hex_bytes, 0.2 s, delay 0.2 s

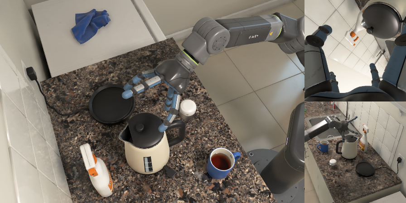R -42 667 397, -69 52 -51, 60 1 -80, 143, tips 0 -79 147, 120 0 123, 0 79 147, -113 0 130. Camera 976, -3 85 53, 100 3 0

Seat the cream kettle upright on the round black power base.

8FC80489F8038067F20C2800800800800800800800800800800800800
